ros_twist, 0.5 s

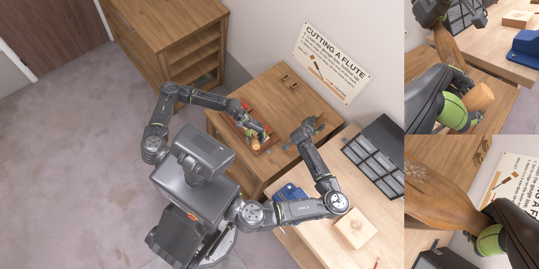R 608 -276 1022, 46 -68 -58, 71 67 -21, 0, tips 15 49 119, 21 52 125, 4 46 123, -13 47 122, -27 49 109. L 405 -63 979, -37 -32 -87, -60 80 -4, 32, tips 15 -23 124, 22 -71 125, 4 -69 125, -12 -66 121, -28 -67 109. Base. Camera -173 -203 2278, 33 26 -91, 59 -81 -2

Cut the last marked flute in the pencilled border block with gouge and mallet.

right_twist: {linear: {x: 0.002, y: -0.044, z: 0.033}, angular: {x: 0.34, y: 0.50, z: -0.17}}
right_gripper: {position: 0.000}
right_thumb: {thumb_x: 0.000, thumb_y: 0.002, thumb_z: 0.000}
right_index: {index_x: 0.000, index_y: -0.002, index_z: -0.002}
right_middle: {middle_x: 0.000, middle_y: 0.000, middle_z: 0.000}
right_ring: {ring_x: 0.000, ring_y: 0.000, ring_z: 0.000}
right_little: {little_x: 0.000, little_y: 0.000, little_z: 0.000}
left_twist: {linear: {x: 0.000, y: 0.000, z: 0.000}, angular: {x: 0.00, y: 0.00, z: 0.00}}
left_gripper: {position: 0.017}
left_thumb: {thumb_x: 0.000, thumb_y: 0.000, thumb_z: 0.000}
left_index: {index_x: 0.000, index_y: 0.000, index_z: 0.000}
left_middle: {middle_x: 0.000, middle_y: 0.000, middle_z: 0.000}
left_ring: {ring_x: 0.000, ring_y: 0.000, ring_z: 0.000}
left_little: {little_x: 0.000, little_y: 0.000, little_z: 0.000}
cmd_vel: {linear: {x: 0.000, y: 0.000}, angular: {z: 0.000}}
